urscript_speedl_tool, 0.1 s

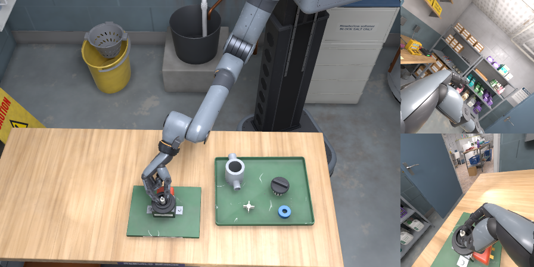R -143 1137 582, 26 66 -71, -96 21 -16, 0, tips 17 35 123, 24 57 124, 6 45 64, -14 43 56. L 602 726 692, -82 12 -56, -57 2 82, 96, tips 17 13 122, 29 -106 123, 6 -107 125, -18 -107 121. Base. Camera 1222, -2 81 58, 100 2 0

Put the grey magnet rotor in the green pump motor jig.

speedl(in_tool([0.000, 0.000, 0.000, 0.00, 0.00, 0.00]), a=5) # right
rq_move(255) # right
set_thumb([-0.010, -0.030, 0.005]) # right
set_index([0.000, 0.030, 0.005]) # right
set_middle([0.000, 0.000, 0.000]) # right
set_ring([0.000, 0.000, 0.000]) # right
speedl(in_tool([0.000, 0.000, 0.000, 0.00, 0.00, 0.00]), a=5) # left
rq_move(0) # left
set_thumb([0.000, 0.000, 0.000]) # left
set_index([0.000, 0.000, 0.000]) # left
set_middle([0.000, 0.000, 0.000]) # left
set_ring([0.000, 0.000, 0.000]) # left
set_base([0.000, 0.000, 0.00])
